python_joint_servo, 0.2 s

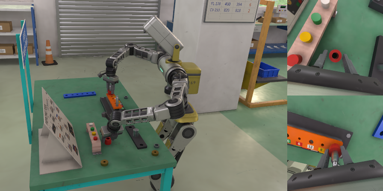R joints 96 46 -101 108 -88 83 21, 424 -182 91, 0 0 -100, 65 -76 0, 35. L joints 78 73 -95 90 -66 57 -64, 457 338 26, 17 -47 -87, -94 -35 0, 49. Torso joints 412. Base. Camera 505 1631 861, -16 -90 -40, -99 15 6
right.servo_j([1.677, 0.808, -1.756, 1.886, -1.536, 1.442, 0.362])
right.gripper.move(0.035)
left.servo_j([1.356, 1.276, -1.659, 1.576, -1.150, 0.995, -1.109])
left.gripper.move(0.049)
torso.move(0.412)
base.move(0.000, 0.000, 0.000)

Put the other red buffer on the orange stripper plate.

right.servo_j([1.676, 0.807, -1.759, 1.886, -1.539, 1.441, 0.363])
right.gripper.move(0.000)
left.servo_j([1.357, 1.276, -1.658, 1.577, -1.150, 0.997, -1.109])
left.gripper.move(0.000)
